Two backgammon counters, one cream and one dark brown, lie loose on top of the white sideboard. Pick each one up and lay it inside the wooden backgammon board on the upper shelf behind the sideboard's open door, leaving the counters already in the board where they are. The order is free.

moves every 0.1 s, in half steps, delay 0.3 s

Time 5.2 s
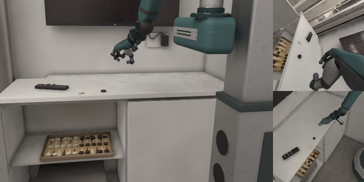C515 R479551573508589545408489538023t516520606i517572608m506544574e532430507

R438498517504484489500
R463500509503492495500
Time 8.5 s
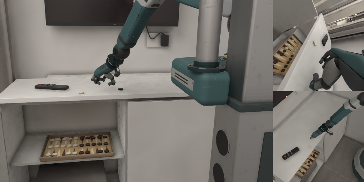C515 R463581581512586550403500523024t516519606i516574607m506544574e526469508

R517500510500504500500
R508500506
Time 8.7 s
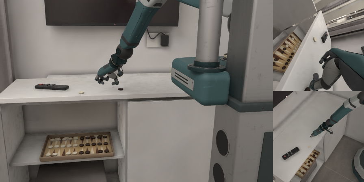C515 R467581584513586549403500526024t516519606i516574607m506544574e528468509

hold
hold
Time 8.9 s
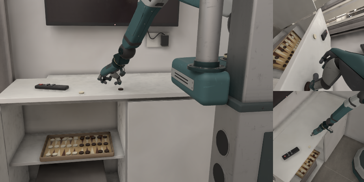C515 R469581585514586549404500528024t516519606i516574607m506544574e528468509

R502500500
hold
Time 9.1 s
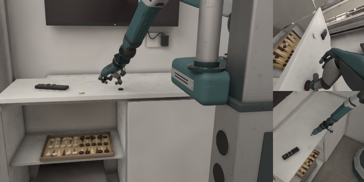C515 R469581585514586549404500528024t516519606i516574607m506544574e529468509

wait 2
R518500508500502500500
R537500518500506500500
R544500522500508500500
